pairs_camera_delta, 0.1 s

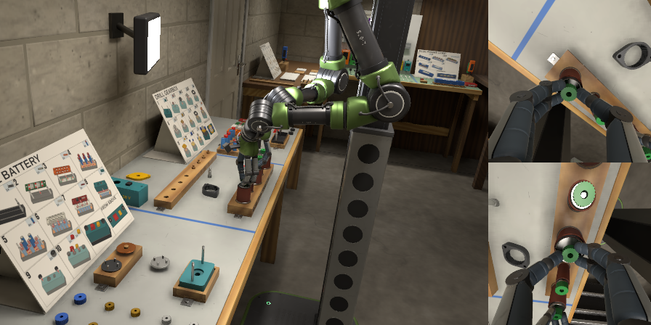R 39 -1 1508, -7 93 35, 100 4 8, 15, tips 0 -18 144, 12 15 146, -12 14 145. L 2 53 1361, -8 93 35, -41 -35 84, 16, tips 0 18 144, 12 -15 146, -12 -15 146. Base. Camera 648, 8 -93 -36

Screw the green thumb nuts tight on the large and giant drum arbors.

R: position x=+0 y=+0 z=+2 rotation rx=-2.5 ry=+32.9 rz=+13.2 grip=-15 thumb thumb_x=+0 thumb_y=+10 thumb_z=-4 index index_x=+0 index_y=-9 index_z=-3 middle middle_x=+0 middle_y=-7 middle_z=-2 | L: position x=+0 y=+0 z=+2 rotation rx=-2.1 ry=+33.0 rz=+12.9 grip=-15 thumb thumb_x=+0 thumb_y=-11 thumb_z=-4 index index_x=+0 index_y=+5 index_z=-2 middle middle_x=+0 middle_y=+9 middle_z=-4 | base forward=+0 left=+0 turn_left=+0.0
